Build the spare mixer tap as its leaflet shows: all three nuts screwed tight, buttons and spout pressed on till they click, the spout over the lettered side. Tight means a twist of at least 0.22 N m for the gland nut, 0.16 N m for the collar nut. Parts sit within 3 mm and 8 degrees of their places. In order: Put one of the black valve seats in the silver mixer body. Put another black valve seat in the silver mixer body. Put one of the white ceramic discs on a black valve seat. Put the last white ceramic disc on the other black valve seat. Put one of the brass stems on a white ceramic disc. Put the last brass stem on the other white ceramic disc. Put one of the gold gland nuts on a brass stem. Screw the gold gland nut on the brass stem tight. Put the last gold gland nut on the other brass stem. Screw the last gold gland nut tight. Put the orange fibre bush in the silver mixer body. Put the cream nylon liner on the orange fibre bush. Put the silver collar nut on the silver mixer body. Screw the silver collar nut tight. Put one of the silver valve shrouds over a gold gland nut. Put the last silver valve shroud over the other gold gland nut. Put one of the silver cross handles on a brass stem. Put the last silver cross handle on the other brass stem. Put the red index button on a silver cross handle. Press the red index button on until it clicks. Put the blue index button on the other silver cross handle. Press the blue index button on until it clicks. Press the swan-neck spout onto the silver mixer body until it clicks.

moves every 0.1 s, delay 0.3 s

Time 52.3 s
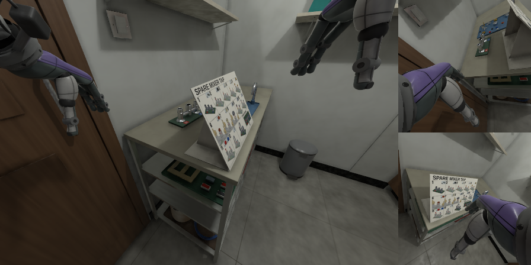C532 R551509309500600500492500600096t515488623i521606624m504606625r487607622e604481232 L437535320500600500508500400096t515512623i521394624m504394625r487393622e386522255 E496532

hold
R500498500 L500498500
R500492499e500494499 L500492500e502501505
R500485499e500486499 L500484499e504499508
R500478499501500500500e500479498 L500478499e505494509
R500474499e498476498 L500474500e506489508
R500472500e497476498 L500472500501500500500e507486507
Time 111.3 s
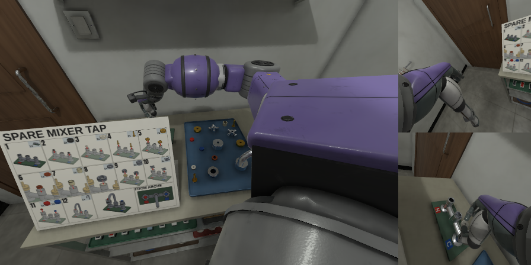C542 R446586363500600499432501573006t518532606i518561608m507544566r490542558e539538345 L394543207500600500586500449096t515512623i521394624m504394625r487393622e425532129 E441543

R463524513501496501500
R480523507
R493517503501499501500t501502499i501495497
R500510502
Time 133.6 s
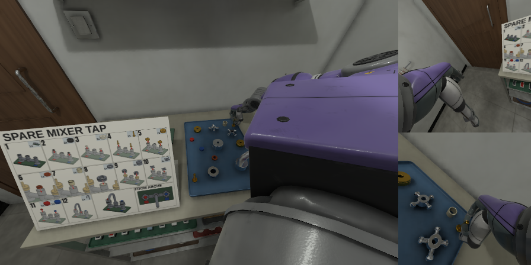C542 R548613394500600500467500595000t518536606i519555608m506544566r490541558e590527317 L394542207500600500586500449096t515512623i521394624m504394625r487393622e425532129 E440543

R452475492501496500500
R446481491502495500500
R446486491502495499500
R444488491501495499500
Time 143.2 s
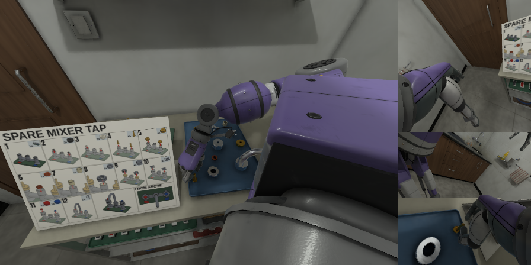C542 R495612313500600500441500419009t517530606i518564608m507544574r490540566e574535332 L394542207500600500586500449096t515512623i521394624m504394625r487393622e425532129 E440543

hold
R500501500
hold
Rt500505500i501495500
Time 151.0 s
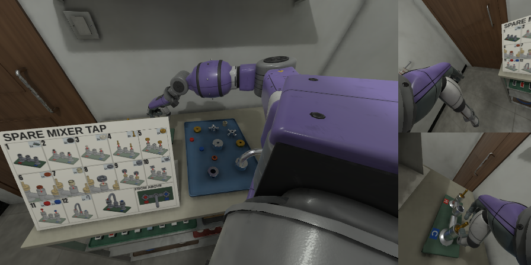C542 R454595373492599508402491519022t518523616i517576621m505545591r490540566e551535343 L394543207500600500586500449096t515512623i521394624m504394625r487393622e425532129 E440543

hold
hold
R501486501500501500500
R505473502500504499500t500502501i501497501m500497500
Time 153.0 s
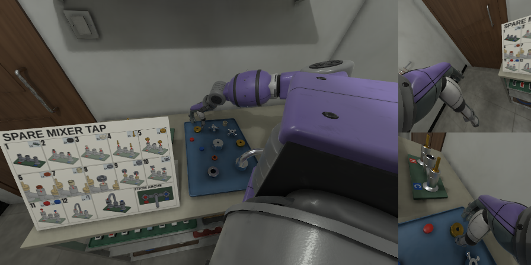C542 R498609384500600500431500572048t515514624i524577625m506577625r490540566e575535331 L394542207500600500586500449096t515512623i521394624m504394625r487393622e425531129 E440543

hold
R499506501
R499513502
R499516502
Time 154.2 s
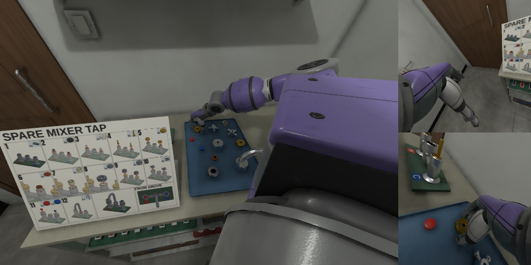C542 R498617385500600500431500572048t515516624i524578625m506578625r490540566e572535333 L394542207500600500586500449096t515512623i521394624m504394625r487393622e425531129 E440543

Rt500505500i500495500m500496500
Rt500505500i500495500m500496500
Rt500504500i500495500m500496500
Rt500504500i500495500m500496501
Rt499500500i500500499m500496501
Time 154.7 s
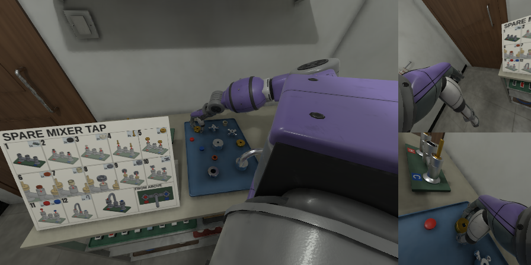C542 R498617384500600500431500572038t515520625i524573625m506574625r490540566e572535333 L394542207500600500586500449096t515512623i521394624m504394625r487393622e425531129 E440543

Ri500501500m500495500
Rt500506499i500496500m500499499
Rt501511498i499494499m500498498r500500497
Rt501509498i499495499m500499499
Rt501509498m500497499r500500497
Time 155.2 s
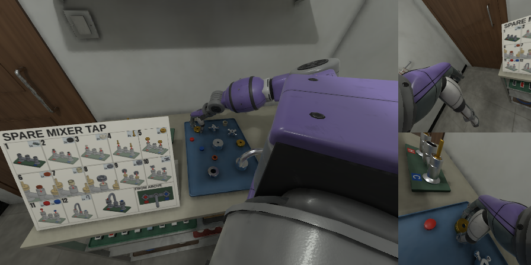C542 R498617385500600500431500572036t515520625i524572625m506570626r490540566e572535333 L394542207500600500586500449096t515512623i521394624m504394625r487393622e425531129 E440543

Ri499495499r500500497
Rt501509499m500496499
Rr500500497
Ri500494499r500501497
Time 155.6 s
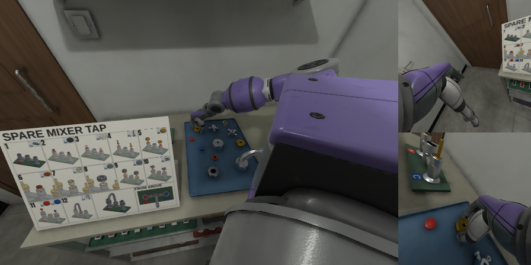C542 R498617384500600500431500572033t515522624i524570625m506570625r490540563e572535333 L394542207500600500586500449096t515512623i521394624m504394625r487393622e425531129 E440543

R500496500t501510498
R499490500r500501497
R494478499500497500500i499494499
R487469498500493500500t501510498m500496499r500501498
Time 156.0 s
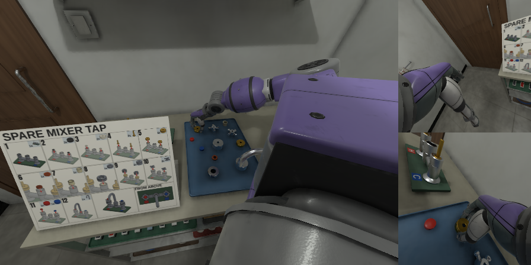C542 R498617384500600500431500572033t515522625i524570626m506570625r490541559e572535333 L394542207500600500586500449096t515512623i521394624m504394625r487393622e425531129 E440543

R479466497500489500500t501511498m500495499
R473468496500486500500i499493498m500495498r500501499
R466468494500483500500
R462467494500481500500
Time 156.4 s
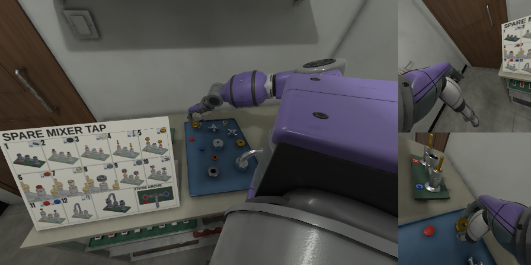C542 R494608384500600500427500568033t515522624i524570626m506570625r490542556e573534332 L394542207500600500586500449096t515512623i521394624m504394625r487393622e425531129 E440543

R457466493500480500500
R454467492500480500500
R453470492500481500500
R450472492500480500500e458492517
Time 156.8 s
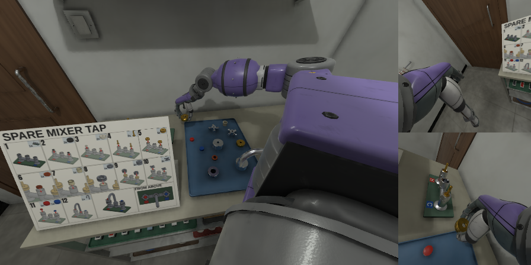C542 R480594382500600500412500548033t515522624i524570625m506570625r490543555e568534336 L394542207500600500586500449096t515512623i521394624m504394625r487393622e425531129 E440543

R449477492500481500500e454490514
R446480491500481500500e449490512
R446488490500482500500
R445492491500482500500
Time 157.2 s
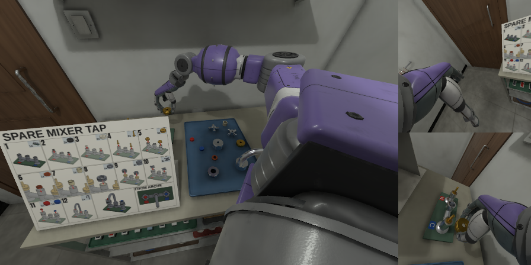C542 R460583378500600500402500521033t515522624i524570625m506570625r490543555e553532342 L394542207500600500586500449096t515512623i521394624m504394625r487393622e425532129 E441543

R447498491500482500500
R449502492501481501500
R454507493501482501500
R463512494500485500500
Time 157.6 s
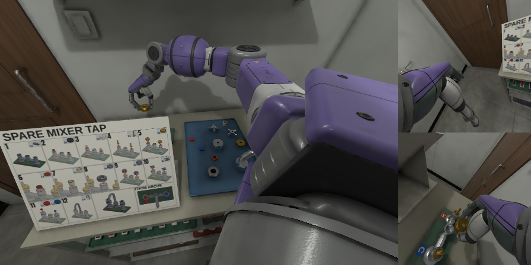C542 R438578374501600499400501495033t515522624i524570625m506570625r490543555e530529346 L394542207500600500586500449096t515512623i521394624m504394625r487393622e425531129 E440543

R476517495500489500500
R490518498501494500500
R498512501
R500505501
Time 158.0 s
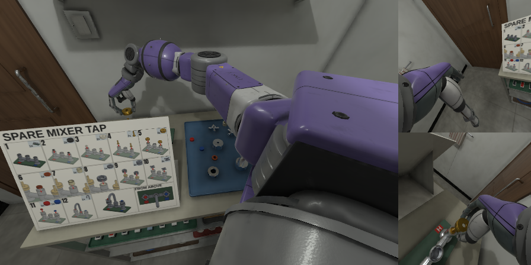C542 R420581371500600499404500471033t515522624i524570625m506570625r490543555e506532343 L394542207500600500586500449096t515512623i521394624m504394625r487393622e425531129 E440543

hold
hold
R500501500
hold
R500500500
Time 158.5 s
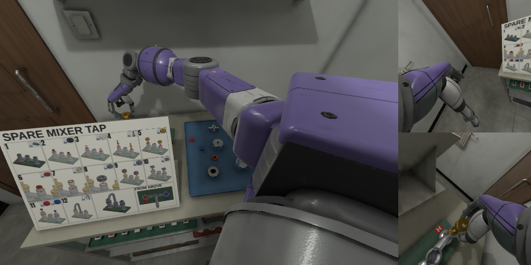C542 R419585371500600500405500468033t515522624i524570625m506570625r490543555e501535341 L394542207500600500586500449096t515512623i521394624m504394625r487393622e425531129 E440543

hold
hold
R501502500
R501504499
R501507499
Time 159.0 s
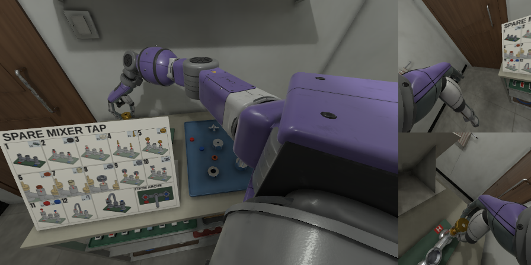C542 R419586371500600500405500468033t515522624i524570625m506570625r490543555e501535341 L394542207500600500586500449096t515512623i521394624m504394625r487393622e425531129 E440543

R501509500
R501514500
R500518500e497505499
R499520500
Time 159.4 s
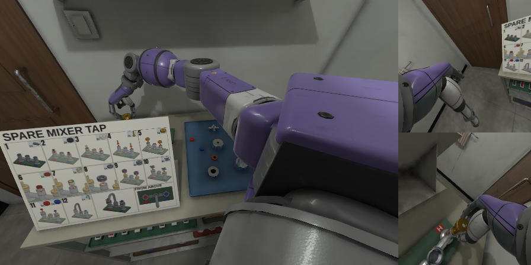C542 R419588371500600500405500468033t515522624i524570625m506570625r490543555e502536341 L394542207500600500586500449096t515512623i521394624m504394625r487393622e425531129 E440543

R499519500
R500515500t502512498
R500509500
hold
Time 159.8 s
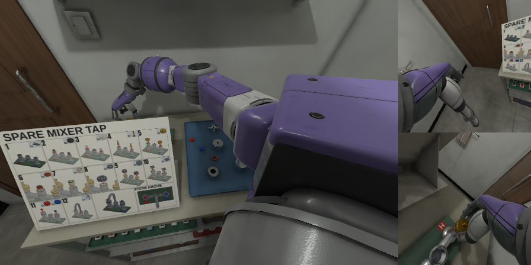C542 R419596371500600500405500468033t515522624i524570625m506570625r490543555e501540341 L394543207500600500586500449096t515512623i521394624m504394625r487393622e425531129 E440543

hold
hold
R501500500500502500500t501517496i498490498m500493499r500500501
R501500500499506500500t501520495i498488498m500492498
R501500500500518500500t502521494i498488497
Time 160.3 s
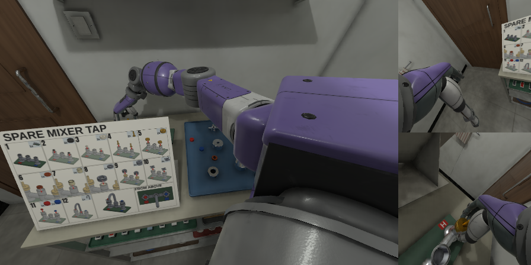C542 R419599371500600500405500468033t516522625i524570625m506570625r490543555e500541340 L394543207500600500586500449096t515512623i521394624m504394625r487393622e425531129 E440543

R501500500500529500500m500491497
R501500500500535500500e525483509
R500500500500536500500
R500500500500537500500
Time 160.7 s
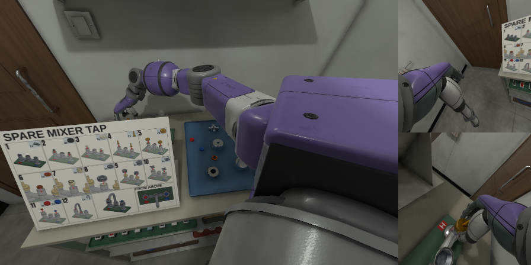C542 R419599371500600500401500485032t515523624i524570625m506570625r490543556e504540342 L394543207500600500586500449096t515512623i521394624m504394625r487393622e425531129 E441543

R500500499500537500500
R500500499500536500500e498495499
R500500499500539500500e493504498
R500500500500546500500
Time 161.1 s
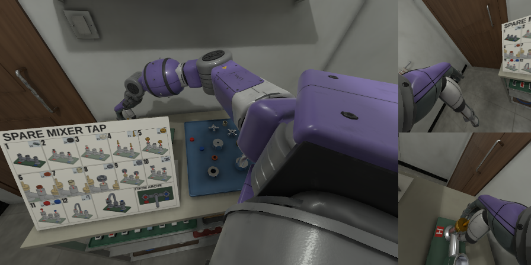C542 R419598371500600500409500540032t515523624i524570625m506570625r490543556e512531344 L394542207500600500586500449096t515512623i521394624m504394625r487393622e425531129 E441543

R499500500500550499500
R499500500500551499500
R499500500500549500500t501511498i499493499m500495499e460501485
R499500499500544500500t500501500i500499500m500499500
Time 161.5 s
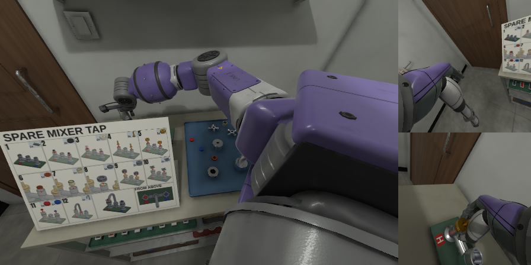C542 R419599371500600500448500586032t515523624i524570625m506570625r490543556e505533343 L394543207500600500586500449096t515512623i521394624m504394625r487393622e425532129 E440543

R500500499500532499500t501500500i500501500m500501500
R500500499499514499500t501500500i500502500m500502500
R500501499499494499500t501499500i500503500m500502500
R500501500500477499500t501498500i500503500m500502500
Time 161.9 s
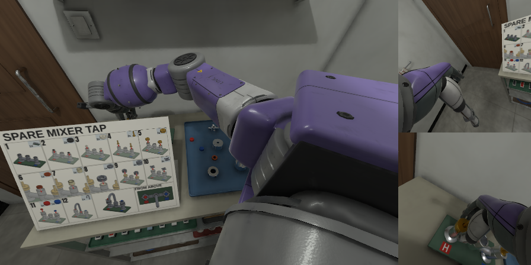C542 R419598371499600500501500600034t514521624i524570625m506570625r490543556e494533338 L394542207500600500586500449096t515512623i521394624m504394625r487393622e425531129 E440543

R501501500500464500500t500495500i500505500m500505500r500499503e531496515
R501501500499454500500t500496500r500499505
R501501500499448500500t500498500r500499505
R501500500499446501500r500499505e535499510
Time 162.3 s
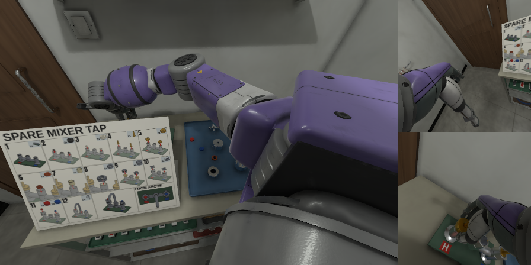C542 R419599371500600500487500599039t515520624i524574625m506574625r490543556e494534338 L394542207500600500586500449096t515512623i521394624m504394625r487393622e425531129 E440543

R501500500499450501500r500499504
R500499501500456501500r500499503e513501503
R500501501500460501500r500499502
R499500501500463501500t500505500i499495500m500495500
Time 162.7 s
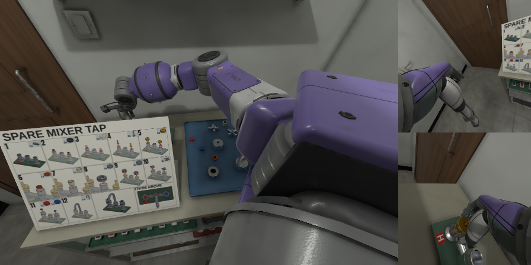C542 R419599371501600499420501560046t515517624i524577625m506577625r490541564e511533344 L394542207500600501586500449096t515512623i521394624m504394625r487393622e425531129 E440543

R500500501499463500500
R500500500499470500500t500505500i500495500m500495500
R500500500500486501500t500504500i500495500m500495500
R500500500500506500500t500504500i500499500m500498500
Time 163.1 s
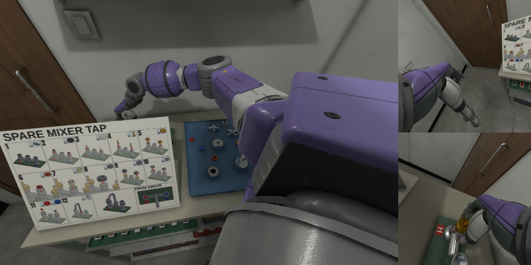C542 R419599371501600500401501515040t515519625i524574625m506575625r490540566e512536344 L394542207500600500586500449096t515512623i521394624m504394625r487393622e425531129 E441543

R501500500500523500500t500506499i500498499m500498499
R500501500500533500500t501513497i499494499m500494498r500500498e510481503
R500500499501537500500t503520495i499489498m500490497r500500497
R500500499500536500500r500500497e500491500
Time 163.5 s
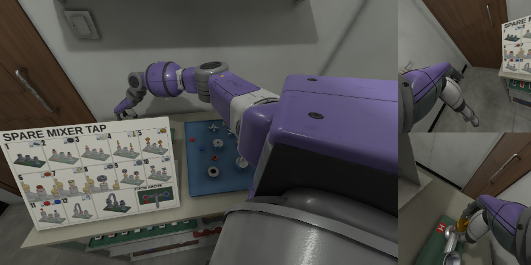C542 R419599371501600499400501504035t515522625i524572626m506572626r490540566e509539344 L394543207500600500586500449096t515512623i521394624m504394625r487393622e425531129 E441543

R499500499500540500500t503520495i498488497m500489497r500500497e495506499
R499500500500546500500i498488497r500500497
R499500500500553500500r500500497
R499500500500555500500
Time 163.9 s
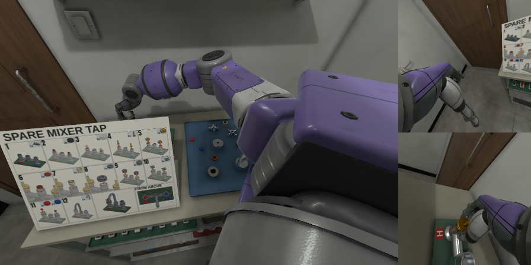C542 R419600371500600500415501552032t514524624i525571626m506571625r490540563e512533344 L394543207500600500586500449096t515512623i521394624m504394625r487393622e425532129 E441543

R499500500501552500500t502511498i499494499m500495499e459501484
R499500499501546500500t500501500i500499500m500499500r500500501
R499500499500533499500t501500500i500501500m500501500
R500501499500514499500t501500500i500502500m500502500
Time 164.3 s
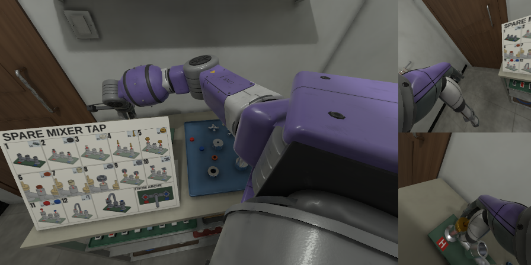C542 R419599371500600499480500598032t514523625i524571625m506570625r490540559e499535340 L394542207500600500586500449096t515512623i521394624m504394625r487393622e425531129 E441543

R500500499500495499500t501499500i500503500m500502500
R501500500500477500500t501498500i500503500m500502500
R501500500499463500500t501495499i500504500m500505499r500500502e532496516
R501500500499453500500t501496500r500500504
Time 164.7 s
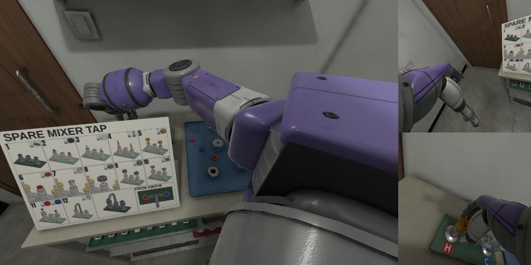C542 R419600371500600500507500600036t514521625i524572625m506572626r490540560e491536336 L394543207500600500586500449096t515512623i521394624m504394625r487393622e425532129 E441543

R501500500499449500500m500502500r500500504
R501500500500447500500r500500503e532499510
R500501500500449500500e523497505
R500499501499455501500r500500501
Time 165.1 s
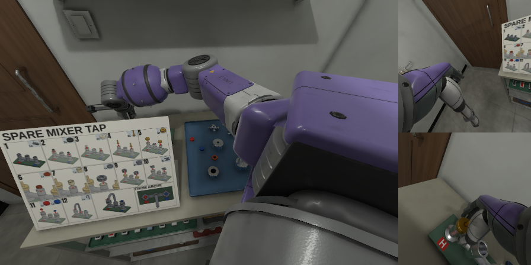C542 R419599371501600500454500589045t515517624i524577625m506577625r490540563e502535342 L394542207500600500586500449096t515512623i521394624m504394625r487393622e425531129 E441543

R500499501499459501500
R500501501499462501500t500506500i499495500m500495500
R500500501499462501500
R500500500500469501500t500506500i500495500m500494500
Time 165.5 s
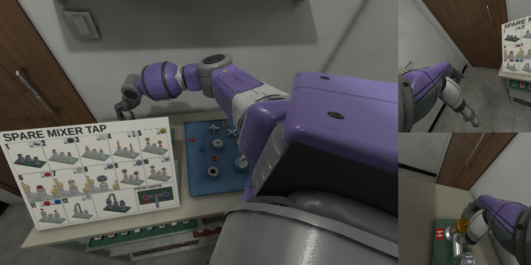C542 R419599371501600500409501541046t515516625i524577625m506577626r490540565e512535344 L394543207500600500586500449096t515512623i521394624m504394625r487393622e425531129 E440542

R499500500500483501500t500505500i500495500m500494500
Rt500501500i500499500m500499500
Rt500509498i499497499m500497498r500500499
Rt501517496i499493498m500494497r500500497
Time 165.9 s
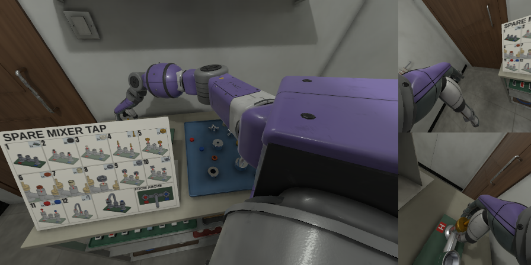C542 R419600371500600500400500495035t515521625i524572626m506571626r490540566e509540343 L394543207500600500586500449096t515512623i521394624m504394625r487393622e425531129 E440543

R500500500500501500500t501521494i499490498m500491497
R500500500500503500500r500500497
R500500500500511500500t501521494i499489498m500490497r500500497
R500500500500524499500e511485504
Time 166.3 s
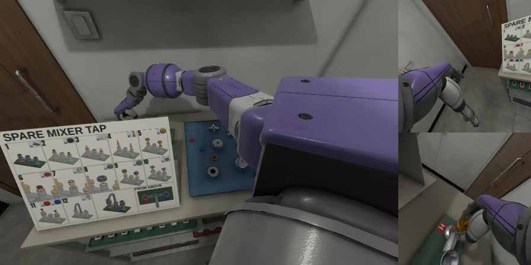C542 R419600371500600500400500493033t515523625i524571625m506570625r490540564e508541343 L394543207500600500586500449096t515512623i521394624m504394625r487393622e425531129 E440543

R500500500500534500500r500501497
R500500500500537500500
R500500499500537500500t503521495r500501497e501495500
R500500499500541500500e493506499
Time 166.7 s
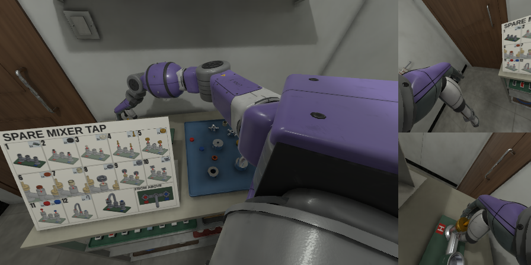C542 R419599371500600500403500523032t514523624i524571625m506570625r490540560e512536344 L394542207500600500586500449096t515512623i521394624m504394625r487393622e425531129 E440543

R500500500500548500500
R499500500500553500500r500501499
R499500500500556500500
R499500500500552499500t501511498i499495499m500495499
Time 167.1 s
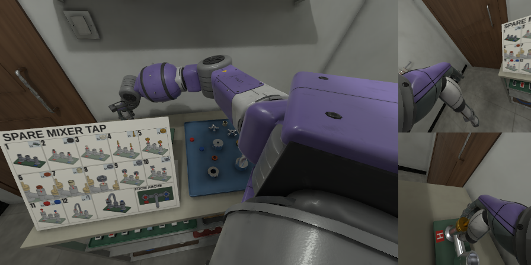C542 R419599371500600499425500566032t514524624i524571626m506570625r490541557e512535344 L394542207500600500586500449096t515512623i521394624m504394625r487393622e425531129 E441543

R499500500500546499500t500501500i500501500m500501500r500499501e458502482
R500500499500531499500t501500500
R500500499500513499500t501500500i500502500m500502500
R501500500500493499500t501499500i500503500m500502500
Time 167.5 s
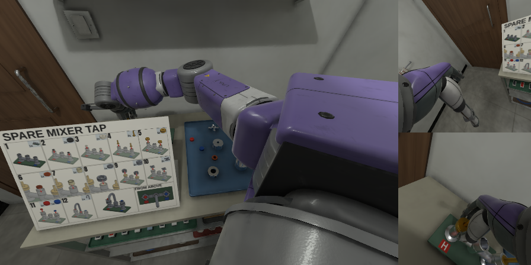C542 R419599371500600499489501599033t514522625i524571626m506570625r490542556e499537340 L394542207500600500586500449096t515512623i521394624m504394625r487393622e425531129 E440543

R501501500500477500500t501498500i500503500m500502500
R501501500500463500500t501494500i500504500m500505500r500499503
R501501500499455500500t501496500m500503500r500499506e537496514
R501500500499450500500r500499506
